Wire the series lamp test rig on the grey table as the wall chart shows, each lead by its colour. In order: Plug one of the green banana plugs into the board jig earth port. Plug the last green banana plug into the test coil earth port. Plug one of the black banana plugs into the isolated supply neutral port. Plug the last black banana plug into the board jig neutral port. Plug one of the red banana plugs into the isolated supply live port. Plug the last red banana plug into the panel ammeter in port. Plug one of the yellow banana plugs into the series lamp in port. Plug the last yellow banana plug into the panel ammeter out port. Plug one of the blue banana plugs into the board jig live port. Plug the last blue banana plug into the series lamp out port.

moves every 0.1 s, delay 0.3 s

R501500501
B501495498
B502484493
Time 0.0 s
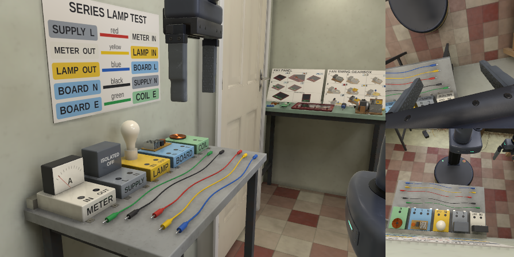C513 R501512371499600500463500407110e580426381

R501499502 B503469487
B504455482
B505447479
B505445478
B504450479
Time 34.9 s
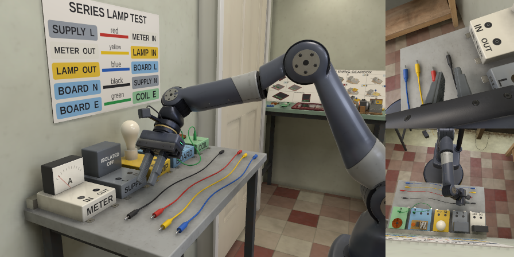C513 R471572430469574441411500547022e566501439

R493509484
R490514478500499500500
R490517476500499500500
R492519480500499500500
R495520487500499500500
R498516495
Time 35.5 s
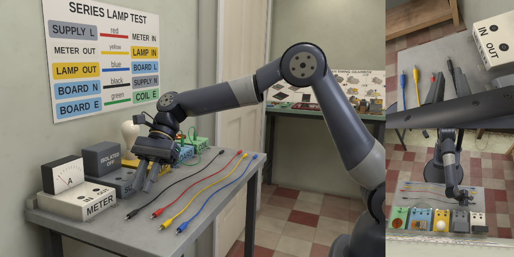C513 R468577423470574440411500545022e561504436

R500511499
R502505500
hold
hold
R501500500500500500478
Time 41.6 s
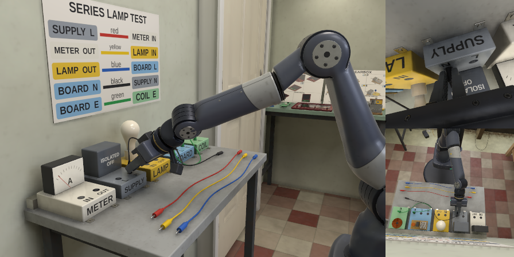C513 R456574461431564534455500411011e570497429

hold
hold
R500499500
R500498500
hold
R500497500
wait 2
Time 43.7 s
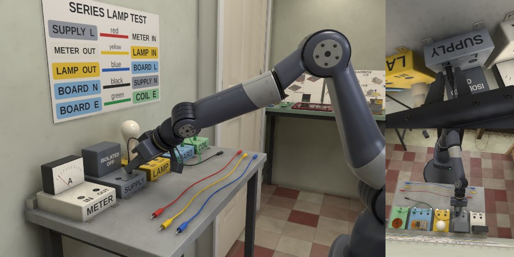C513 R459570460433566534456501410022e572496429

R535472516504487478500
R533476522504486476500
R533481526504485475500
R532487530504485475500
R528498535504486475500
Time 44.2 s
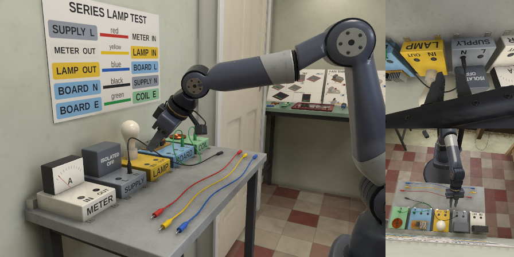C513 R475556466452584527478518404022e583491430

R526506539505486475500
R526510541505486475500
R525511541505487475500
R524512542505486475500
R523511541504486476500
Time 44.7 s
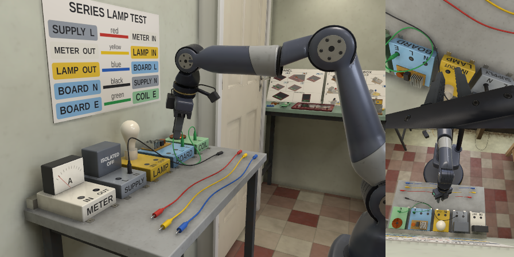C513 R490556485487596525516527405022e576495438

R524510541505486476500
R525511542505486476500
R525513541505486476500
R525515539505487477500
R524516533504488480500
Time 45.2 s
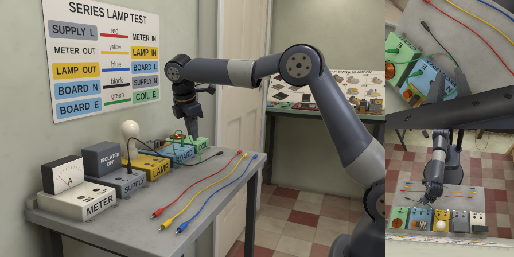C513 R503562507524591534551518416022e564505449

R522516526503490484500
R516513519503493488500
R511509512502495492500
R506504506501497496500
hold
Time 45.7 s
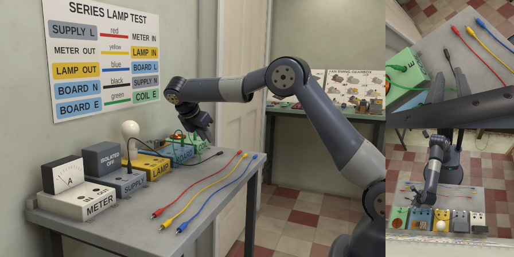C513 R515571524545576546570501429022e560511455

hold
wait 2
R507504506
R513509513500498500500
R518514519500497501500
R519517521500497501500
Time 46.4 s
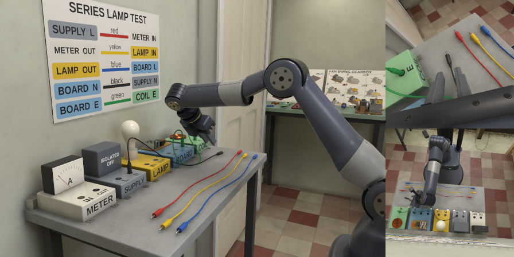C513 R516572526546574548572499431022e561511455

R516519517500497500500
R511520510
R505516504
R502511501
R500505500
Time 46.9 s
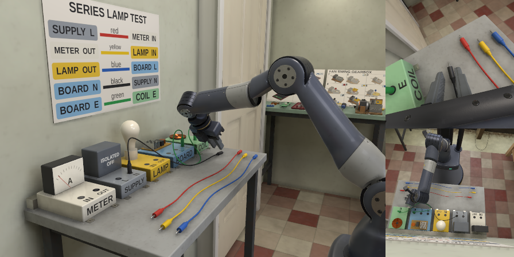C513 R525581535544574550576499435022e564510459

hold
hold
R501501500500500501479
hold
hold
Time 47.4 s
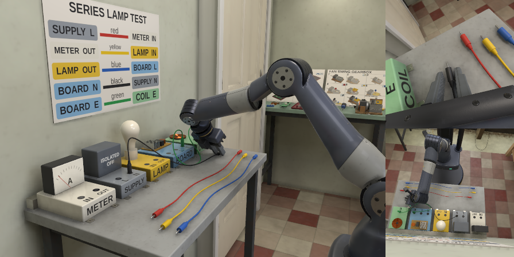C513 R526585536544574550576500435021e563511460

hold
hold
hold
R501494498
R501483498499501501500
R497473494497503507500
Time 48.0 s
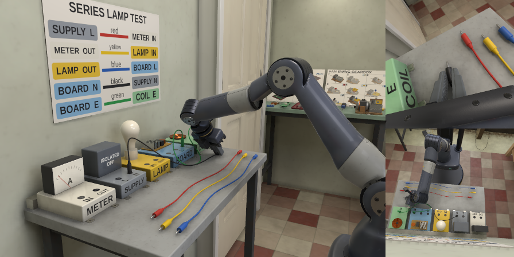C513 R525585536543574551576501435011e564511460

R491468487494507515500
R486469480492510519500
R483473477491512522500
R482478477491512523500
R482478476491512523500
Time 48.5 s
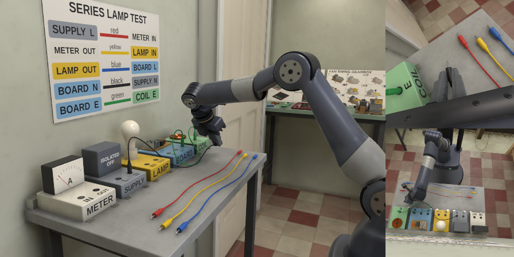C513 R522572531532585541568509428011e569505457

R481478475491512523500
R479479475491512523500
R479481475491511523500
R478481473490511523500
R477482473490512523500
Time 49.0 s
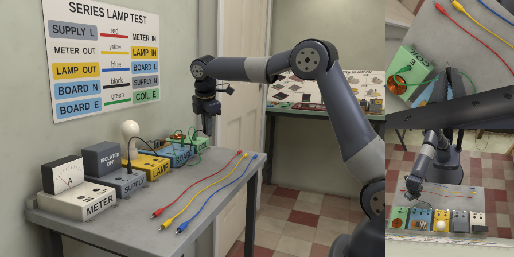C513 R511561517499597522543520412011e577499452

R476483474491512523500
R476487479491512523500
R476496486491511523500
R475507495491511523500
R474516503491511523500
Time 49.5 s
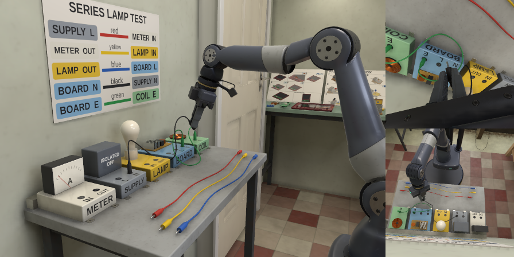C513 R496551503457590510511516402011e586493445

R476522508492510521500
R479525510494509517500
R483525510496507512500
R488522507498503506500
R494515504
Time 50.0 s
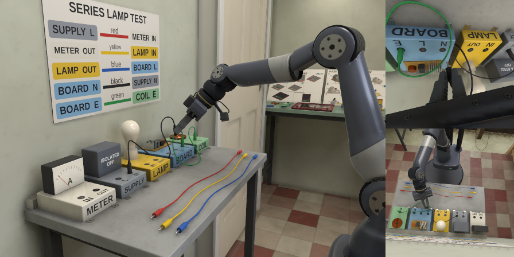C513 R484560505430571509490502401011e586493447

R498507501
R500501500
hold
hold
hold
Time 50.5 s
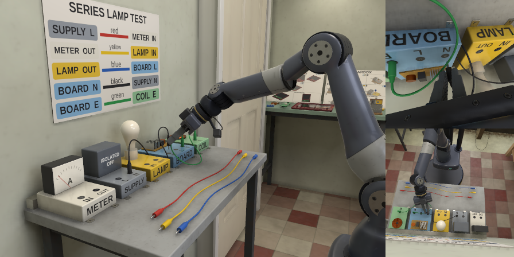C513 R480567507426567509487500401011e582496451

hold
R501501501
R500503501
R500505501
R501505500
R501505500
R501505500
R501505500
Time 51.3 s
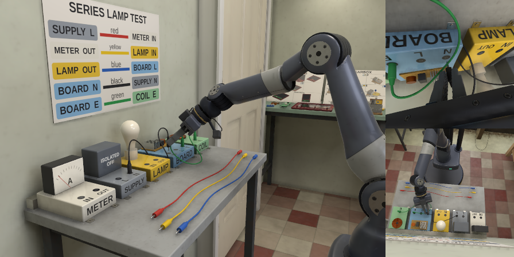C513 R480569508426567509487500401011e582496451

R501504500
R501505500
R501507500
R501508500
R500510500
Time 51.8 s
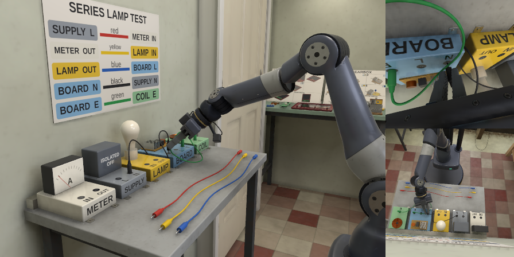C513 R480571508426567509488500401011e581497452

R501510500
R501512500
R500514500
R500515500
R500517500
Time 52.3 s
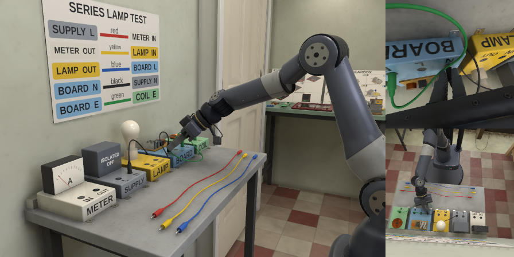C513 R480572508425565510487500401011e581497452

R500517500
R500518500
R500501501500500499500
R500501500499500498500
hold
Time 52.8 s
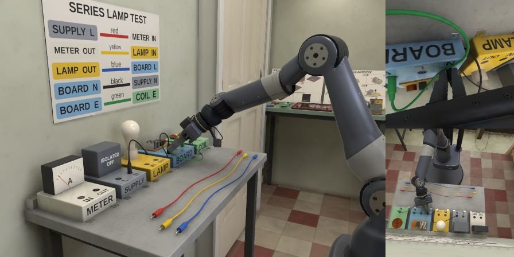C513 R480574508424564510487501401011e580497453

hold
hold
hold
R501499500500500498500
R501498500
hold
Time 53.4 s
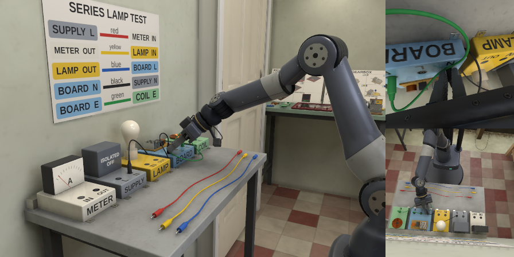C513 R480574508425565509488500401011e581497453

hold
R501498500500500500511
hold
hold
hold
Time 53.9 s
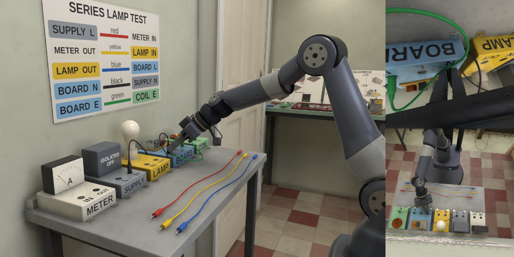C513 R480574508426567509488500401013e580497452

R505495499499501499500
R512486498497503498500
R518477493494506497500
R521472486489511494500
R519472479484515492500
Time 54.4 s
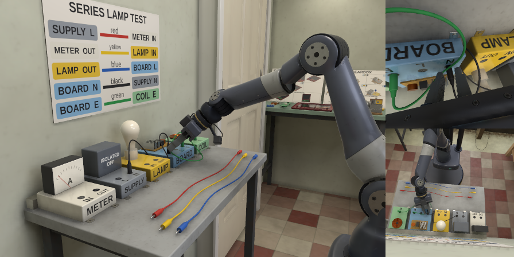C513 R482571507427568509486498401022e582496451

R514477475482517490500
R510481473481517490500
R508482472481518490500
R507484471481518490500
R506488470481518490500
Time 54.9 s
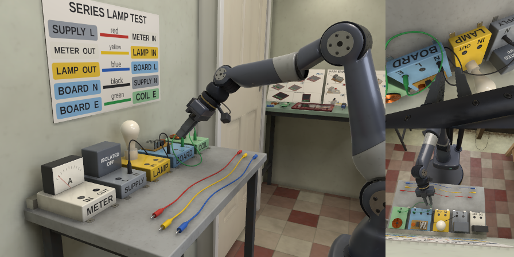C513 R490558496440580506458475413022e590490442

R503494469481518490500
R499501467481518490500
R497507466481518490500
R496510466481517490500
R496510466481518490500
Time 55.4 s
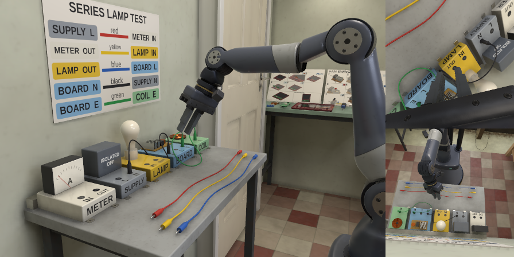C513 R492553479456590493427460445022e589490439

R496509467481518490500
R495509467481518490500
R495509467481517490500
R495509466481517491500
R495509465481518491500
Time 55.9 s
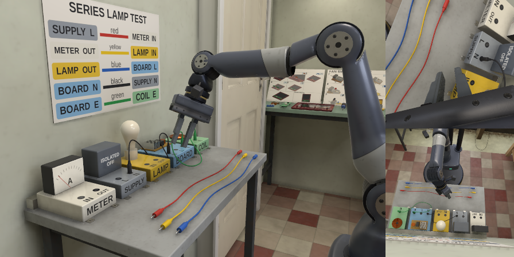C513 R489559459468590471407465492022e583492439

R496510465482518490500
R497513467482517490500
R499515468483516491500
R501515473485514493500
R502513478488512494500
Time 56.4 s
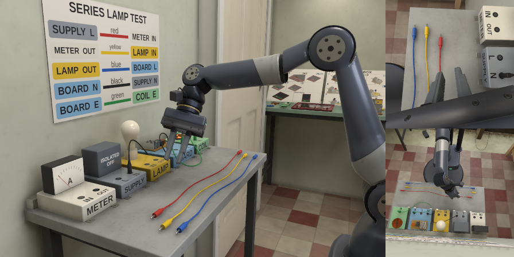C513 R486565442471583452406484529022e578494438

R502510485491508495500
R501506490494505497500
hold
hold
hold
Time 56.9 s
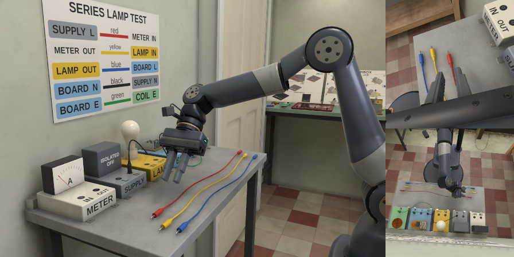C513 R486571431469575441412502548022e577494437

R497505494
R493511486500499501500
R489516479500499502500
R488517478
R491519482501499501500
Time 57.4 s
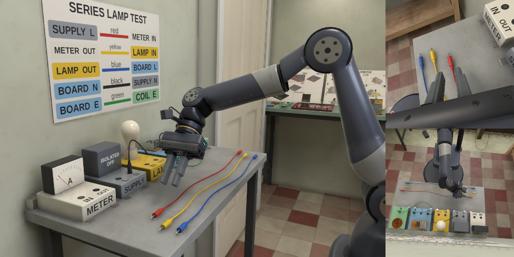C513 R484574427469575441412502548022e575495436

R495519490
R498516495
R500511499
R501506500
hold
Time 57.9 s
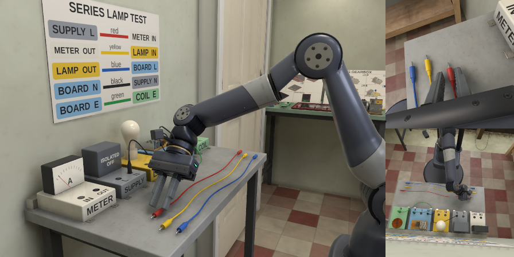C513 R480584420469575441412500547022e569498435

hold
R501501500500500500478
hold
hold
hold
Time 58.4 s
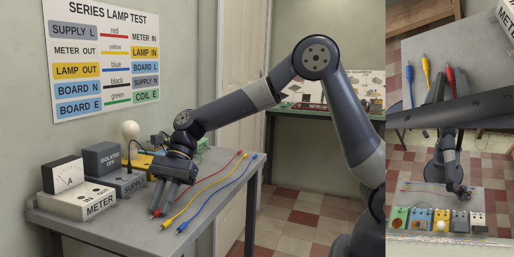C513 R480585420468574441412500547017e568499435

R500494501501500500500
R500483501503498501500
R497473502507494503500
R491469505514489505500
R487473508519486506500
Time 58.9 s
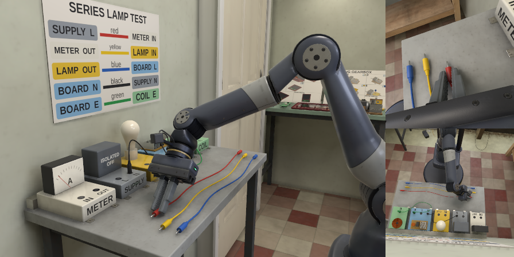C513 R479581420469576443411497545011e570498434

R485477509521484507500
R484479509522483507500
R484481508522484507500
R482480509522484508500
R482481509521484507500
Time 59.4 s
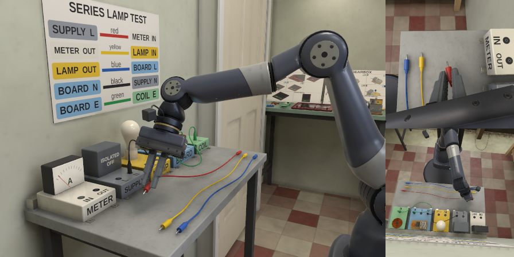C513 R472567424472590466404475513011e570497431

R480480510522483507500
R479481510522484507500
R478481510521484508500
R478481511521484508500
R479483512522483507500
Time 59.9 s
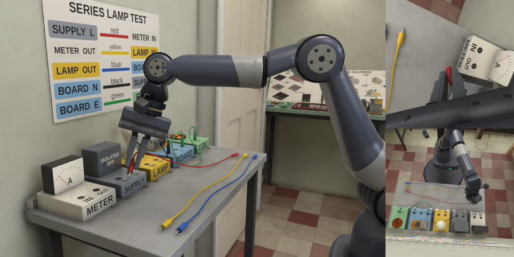C513 R462558429468594493409467475011e565500426

R482487513522484507500
R487495515521484508500
R493505518521484508500
R497512521522483508500
R500516522522484507500
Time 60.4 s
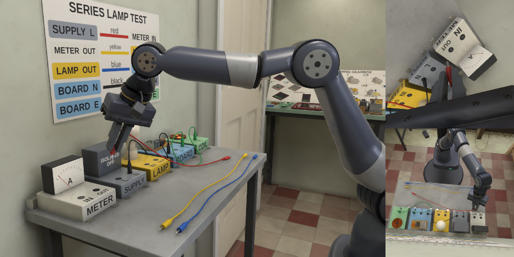C513 R451552437452585520429476433011e563501423

R502518522520485507500
R503520520517487506500
R503521518512491504500
R502521514506496502500
R502515509
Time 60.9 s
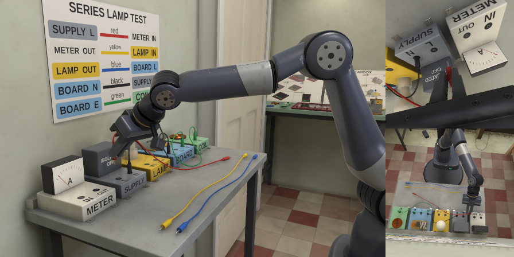C513 R450562448435568533453498412011e569497424

R502506504500500500500
hold
hold
R500500500
R500502499
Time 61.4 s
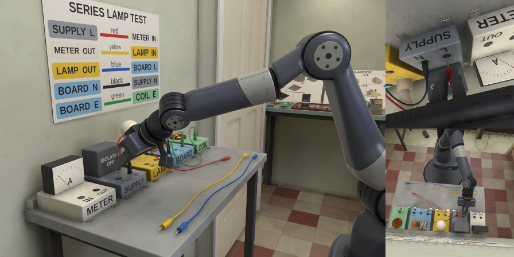C513 R451567451434567534454500411011e569498426

R500504498
R501504499
R501504500
R501504501
R501505501
R501505501
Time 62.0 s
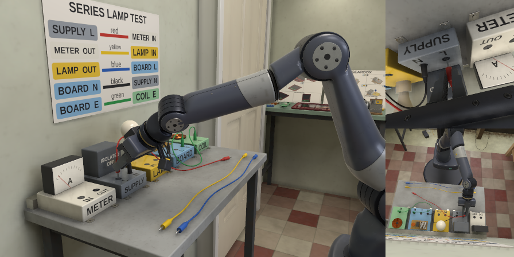C513 R450569450434567534454500411011e568498425

R501505500
R501506500
R501508500
R501510500
R501509500
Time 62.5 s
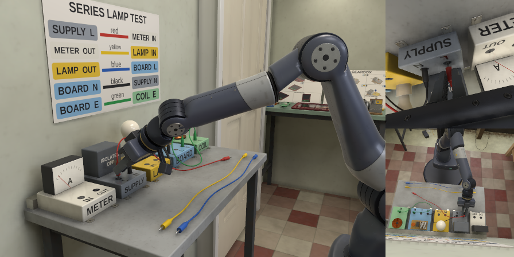C513 R450571450433566534454500411011e567498425

R501511500
R500513500
R500515500
R501517500
R501518501
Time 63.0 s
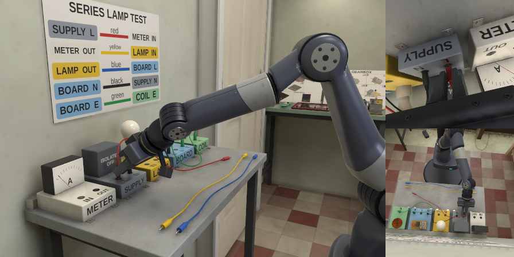C513 R451572450432565535454500411011e566499425

R501518500
R501520500
R500501500499500498500
hold
hold
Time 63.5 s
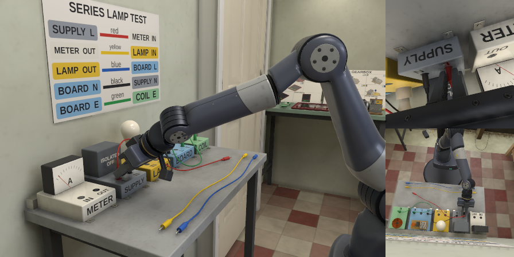C513 R450574450431564535454500411011e566499425

hold
hold
hold
R501499500499500498500
R501498500
hold
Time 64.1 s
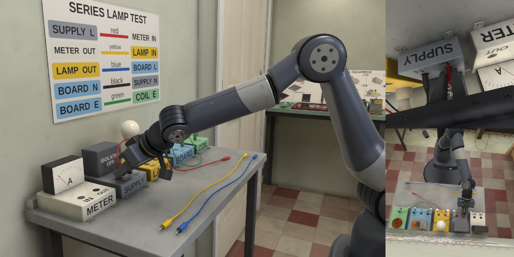C513 R450574450433565535454500411011e566499425

hold
R501498500500500500511
hold
hold
hold
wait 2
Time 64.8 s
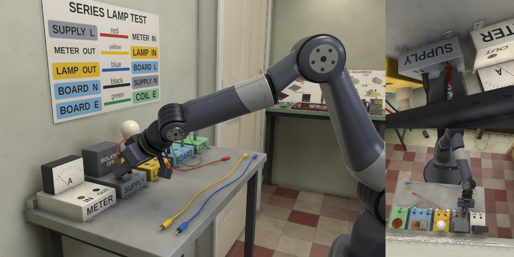C513 R450574450434567534454500411011e566499425

R505495499500499499500
R511487495500498498500
R521477497500497494500
R532470503501494487500
R537469511501491481500
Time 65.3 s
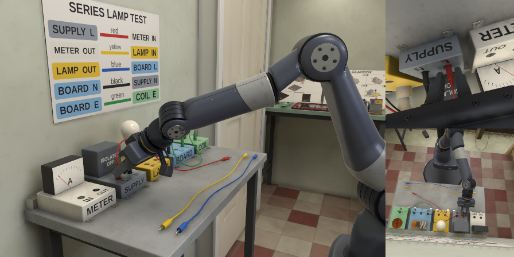C513 R452571449434568533456501410022e569498425

R537472517501488477500
R537476522501487475500
R536482526501488476500
R536489531501488475500
R533499534501488475500
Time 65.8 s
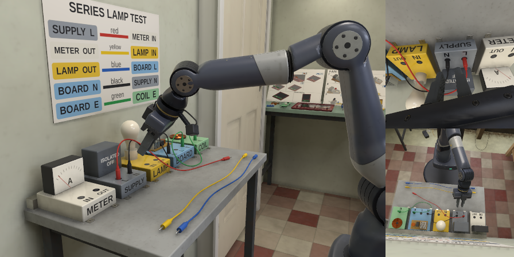C513 R471556455456586525475515404022e579492428

R532506538502487475500
R531511541502488475500
R530512541502488475500
R529512541502488475500
R529511542502488475500
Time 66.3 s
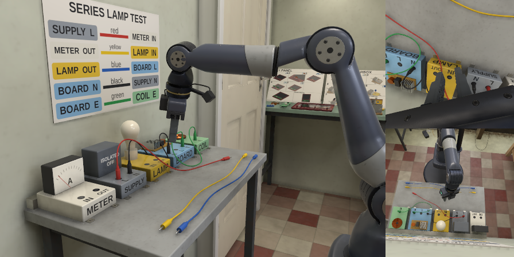C513 R489556474494598521507522403022e573496436

R529510542502488475500
R531511542502488475500
R531513539502488476500
R530515536502489478500
R527516530502490481500
